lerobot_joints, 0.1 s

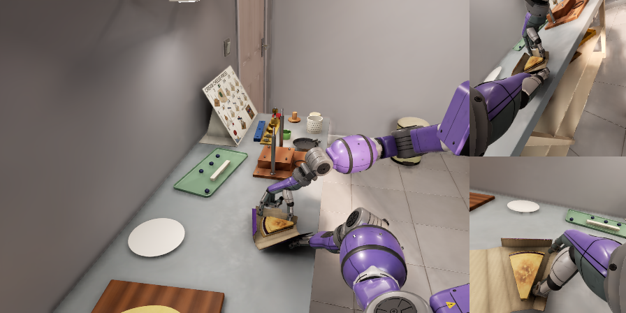R joints 28 60 -20 100 49 -43 50, 506 -337 15, 14 38 -91, 95 -33 1, 55, tips 18 -1 124, 16 93 126, 6 43 73, -10 41 65. L joints 84 9 -99 103 32 -65 61, 368 -152 1, -3 3 -100, -71 71 4, 29, tips 56 -104 75, 26 -141 100, 4 -153 102, -17 -144 97. Torso joints 476. Base. Camera 520 534 703, 11 -87 -48, -99 -10 -3
{"right_j1.pos": 28.1, "right_j2.pos": 59.9, "right_j3.pos": -20.3, "right_j4.pos": 99.5, "right_j5.pos": 49.2, "right_j6.pos": -42.6, "right_j7.pos": 49.9, "right_grip.pos": 57, "right_thumb_x.pos": 17.7, "right_thumb_y.pos": -1.2, "right_thumb_z.pos": 124.5, "right_index_x.pos": 15.6, "right_index_y.pos": 93.3, "right_index_z.pos": 125.9, "right_middle_x.pos": 6.2, "right_middle_y.pos": 43.5, "right_middle_z.pos": 72.7, "right_ring_x.pos": -9.7, "right_ring_y.pos": 40.6, "right_ring_z.pos": 64.8, "left_j1.pos": 84.0, "left_j2.pos": 8.7, "left_j3.pos": -99.1, "left_j4.pos": 103.4, "left_j5.pos": 31.5, "left_j6.pos": -65.3, "left_j7.pos": 61.4, "left_grip.pos": 30, "left_thumb_x.pos": 55.7, "left_thumb_y.pos": -103.6, "left_thumb_z.pos": 74.5, "left_index_x.pos": 26.3, "left_index_y.pos": -141.2, "left_index_z.pos": 100.0, "left_middle_x.pos": 4.1, "left_middle_y.pos": -153.5, "left_middle_z.pos": 101.9, "left_ring_x.pos": -17.3, "left_ring_y.pos": -144.4, "left_ring_z.pos": 97.2, "t1.pos": 476.4, "forward.pos": 0.0, "left.pos": 0.0, "turn_left.pos": 0.0}

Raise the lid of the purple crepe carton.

{"right_j1.pos": 28.1, "right_j2.pos": 59.3, "right_j3.pos": -20.7, "right_j4.pos": 98.9, "right_j5.pos": 48.8, "right_j6.pos": -42.5, "right_j7.pos": 49.8, "right_grip.pos": 58, "right_thumb_x.pos": 15.3, "right_thumb_y.pos": -1.3, "right_thumb_z.pos": 124.4, "right_index_x.pos": 15.6, "right_index_y.pos": 94.9, "right_index_z.pos": 125.2, "right_middle_x.pos": 6.2, "right_middle_y.pos": 43.5, "right_middle_z.pos": 72.2, "right_ring_x.pos": -9.7, "right_ring_y.pos": 40.6, "right_ring_z.pos": 64.9, "left_j1.pos": 84.7, "left_j2.pos": 9.4, "left_j3.pos": -98.8, "left_j4.pos": 102.8, "left_j5.pos": 31.6, "left_j6.pos": -63.1, "left_j7.pos": 60.0, "left_grip.pos": 29, "left_thumb_x.pos": 56.2, "left_thumb_y.pos": -103.5, "left_thumb_z.pos": 74.7, "left_index_x.pos": 26.4, "left_index_y.pos": -141.7, "left_index_z.pos": 98.4, "left_middle_x.pos": 4.0, "left_middle_y.pos": -153.3, "left_middle_z.pos": 102.3, "left_ring_x.pos": -17.2, "left_ring_y.pos": -144.4, "left_ring_z.pos": 97.9, "t1.pos": 475.5, "forward.pos": 0.1, "left.pos": 0.0, "turn_left.pos": 0.0}
